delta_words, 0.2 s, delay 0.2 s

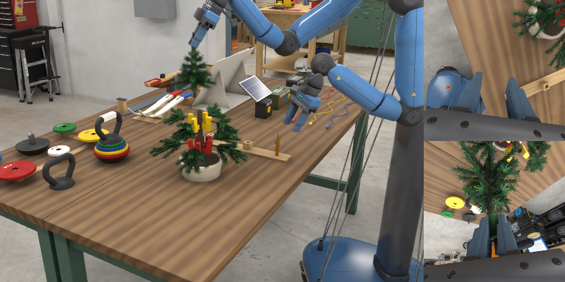R -66 293 1583, -51 85 -13, 26 1 -97, 15. L 264 540 1417, -37 93 6, -50 -25 83, 40. Base. Camera 763, 0 39 92, 100 1 0

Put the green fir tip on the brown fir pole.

R right 18 near 85 tipnear 1 close 15 L right 0 B500500500
